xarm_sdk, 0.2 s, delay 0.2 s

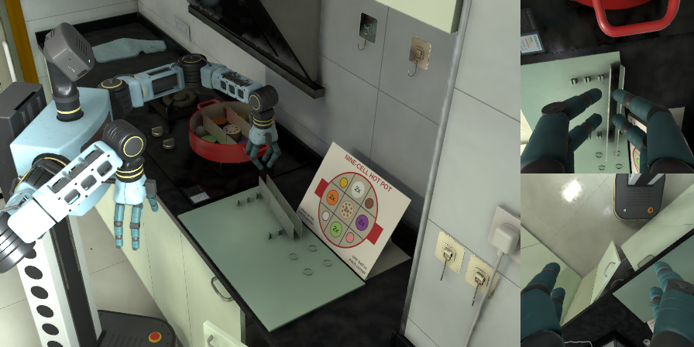R 329 -292 338, 0 0 -100, 0 100 0, 112, tips 19 -66 131, 19 66 131, -19 66 131, -19 -66 131. L 514 270 153, -1 1 -100, 83 55 -1, 13, tips 18 15 131, 19 -14 131, -19 -14 131, -19 15 131. Base. Camera 784 -1273 1213, -14 80 -58, 98 18 0
right.set_servo_cartesian([329.1, -292.2, 338.1, 179.9, 0.0, -180.0])
right.set_gripper_position(850)
right.move_thumb(18.6, -65.9, 131.1)
right.move_index(18.6, 65.7, 131.2)
right.move_middle(-18.6, 65.7, 131.2)
right.move_ring(-18.6, -65.7, 131.2)
left.set_servo_cartesian([514.1, 270.2, 152.6, -179.7, -0.8, 123.5])
left.set_gripper_position(98)
left.move_thumb(18.3, 14.6, 131.0)
left.move_index(18.6, -14.4, 131.3)
left.move_middle(-18.6, -14.5, 130.7)
left.move_ring(-18.6, 14.6, 131.0)
base.move(0.0, 0.0, 0.0)

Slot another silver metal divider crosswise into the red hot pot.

right.set_servo_cartesian([328.5, -291.8, 338.3, 179.9, 0.0, -180.0])
right.move_thumb(18.6, -65.8, 131.2)
left.set_servo_cartesian([529.0, 253.4, 125.3, -180.0, -0.1, 122.5])
left.set_gripper_position(99)
left.move_index(18.6, -14.5, 131.3)
left.move_middle(-18.6, -14.6, 130.7)
left.move_ring(-18.6, 14.5, 131.0)
base.move(0.1, -0.1, 0.0)
